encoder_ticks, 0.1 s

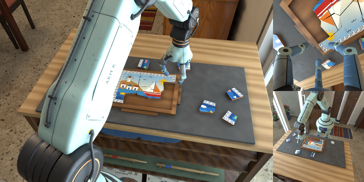R joints 16 37 92 2 46 -45, 503 -147 76, -3 0 -100, 88 47 -3, 61, tips 0 -39 146, 33 19 147, -33 19 147. Torso joints 280. Base. Camera -158 -209 718, 63 22 -75, 28 -96 -5
2226,2465,3093,2076,2571,1531,61,0,-39,146,33,19,147,-33,19,147,280,0,0,2048

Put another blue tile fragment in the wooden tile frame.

2289,2447,3135,2083,2543,1437,61,0,-39,146,33,19,147,-34,20,147,280,0,0,2048
